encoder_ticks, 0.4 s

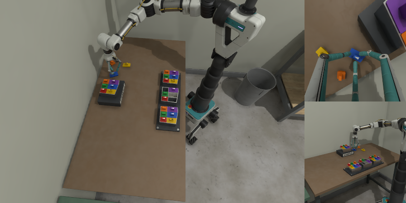R joints 69 62 -82 76 83 -78 39, 580 -541 918, 0 1 -100, 91 -41 -1, 31, tips 0 -22 199, 19 11 199, -19 11 199. Torso joints 472. Base. Camera 944 307 1946, -34 -37 -86, -74 67 0
2838,2753,1118,2915,2993,1162,2486,31,0,-22,199,19,11,199,-19,11,199,472,0,0,2048

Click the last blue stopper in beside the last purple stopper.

2808,2733,1116,2868,2984,1201,2454,31,0,-22,199,18,11,199,-19,12,200,472,0,0,2048
